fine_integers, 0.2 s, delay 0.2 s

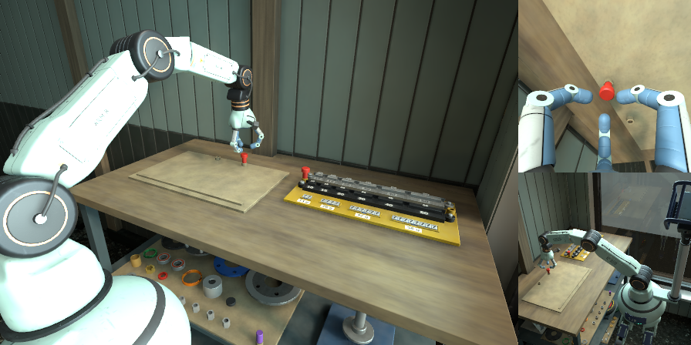R -34 -682 74, 0 -13 -99, 87 49 -7, 38, tips 0 -27 133, 23 14 133, -23 13 133. Base. Camera -548 171 414, 43 -81 -40, -88 -47 0
-3406,-68175,7399,15373,26595,-1770,3767,0,-2697,13283,2320,1352,13250,-2319,1321,13276,0,0,0

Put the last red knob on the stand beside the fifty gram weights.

-3317,-68143,7008,15330,26561,-1767,3773,0,-2690,13283,2386,1325,13239,-2332,1320,13268,-4,1,0
